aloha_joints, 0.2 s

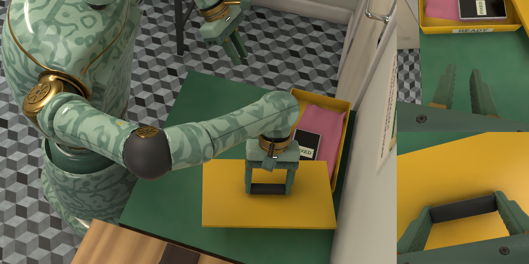R joints 132 27 -118 85 -117 108 -86, 617 -231 92, 7 -34 -94, -97 -24 1, 79. L joints 151 29 -104 127 -111 80 -122, 483 50 201, 53 -17 -83, -33 -94 -1, 20. Torso joints 161. Camera 602 -764 1041, -15 55 -82, 97 26 0
[2.638, 0.506, -1.815, 2.217, -1.942, 1.393, -2.137, 0.18, 2.306, 0.466, -2.067, 1.485, -2.043, 1.890, -1.506, 0.72, 0.161]

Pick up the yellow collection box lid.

[2.642, 0.507, -1.812, 2.216, -1.938, 1.396, -2.140, 0.18, 2.299, 0.414, -2.013, 1.537, -2.064, 1.854, -1.601, 0.63, 0.160]
